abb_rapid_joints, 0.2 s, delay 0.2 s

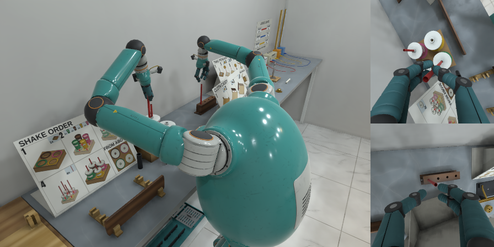R joints 92 88 -66 75 -94 93 -78, 523 -547 240, 18 -22 -96, -9 -97 21, 22, tips 0 -20 145, 12 19 146, -12 19 147. L joints 105 38 -50 89 97 -95 41, 469 -35 305, 10 -34 -94, -80 53 -28, 1, tips 0 9 146, 12 -7 146, -12 -11 148. Torso joints 469. Base. Camera -253 699 722, 51 -71 -48, -81 -58 0
T_ROB_R: MoveAbsJ [91.5,88.3,-66.2,75.1,-94.2,92.6,-78.2], vmax, fine, tool0;
T_ROB_R: g_MoveTo 22.0;
T_ROB_R: Set_thumb [0.0,-20.1,145.5];
T_ROB_R: Set_index [11.5,19.0,146.4];
T_ROB_R: Set_middle [-11.5,19.0,146.9];
T_ROB_L: MoveAbsJ [104.7,38.1,-49.6,88.7,97.1,-94.9,40.8], vmax, fine, tool0;
T_ROB_L: g_MoveTo 0.6;
T_ROB_L: Set_thumb [0.0,9.0,145.9];
T_ROB_L: Set_index [11.5,-6.7,146.0];
T_ROB_L: Set_middle [-11.5,-10.7,147.8];
Set_torso [469.0];
Set_base [0.0,0.0,0.0];

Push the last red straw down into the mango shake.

T_ROB_R: MoveAbsJ [91.4,88.3,-66.3,74.0,-94.4,92.6,-78.4], vmax, fine, tool0;
T_ROB_R: g_MoveTo 21.8;
T_ROB_R: Set_thumb [0.0,-20.3,145.5];
T_ROB_R: Set_index [11.5,19.1,146.4];
T_ROB_R: Set_middle [-11.5,19.1,146.9];
T_ROB_L: g_MoveTo 0.0;
T_ROB_L: Set_thumb [0.0,5.1,144.4];
T_ROB_L: Set_index [11.5,-6.6,145.9];
T_ROB_L: Set_middle [-11.5,-5.7,146.1];
Set_base [0.1,-0.2,0.0];
